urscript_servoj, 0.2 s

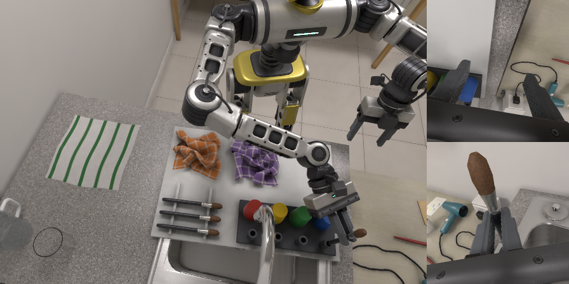R joints 94 25 -103 90 -158 48 86, 658 -36 347, 90 24 -36, 26 -97 0, 10. L joints 86 38 -66 117 84 -102 55, 416 111 353, 24 -10 -97, 35 94 0, 72. Torso joints 445. Base. Camera 702 -379 1011, -45 10 -89, 16 99 3
servoj([1.6472, 0.4388, -1.7964, 1.5677, -2.7493, 0.8362, 1.5022]) # right
rq_move(231) # right
servoj([1.4978, 0.6617, -1.1466, 2.0343, 1.4635, -1.7863, 0.9601]) # left
rq_move(89) # left
set_torso([0.445])
set_base([0.000, 0.000, 0.0000])

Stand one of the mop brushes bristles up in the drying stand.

servoj([1.6268, 0.4378, -1.7954, 1.5641, -2.7751, 0.8348, 1.5127]) # right
rq_move(239) # right
set_base([0.000, 0.000, -0.0001])
